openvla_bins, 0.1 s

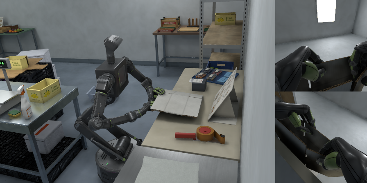R 163 124 2056, 98 16 7, 17 -97 -17, 4, tips 15 41 124, 21 57 125, 4 61 125, -13 59 121, -28 57 109. L 183 23 2110, 48 13 -87, 32 89 32, 0, tips 16 -34 123, 21 -48 125, 4 -45 123, -13 -47 122, -28 -49 109. Base. Camera 1845, -9 -90 -42

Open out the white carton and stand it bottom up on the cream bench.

128 127 127 128 128 128 0 130 138 121 127 122 125 128 125 127 128 126 127 128 128 128 129 127 128 128 128 128 0 128 128 128 128 128 128 128 128 128 128 128 128 128 128 128 128 128 128
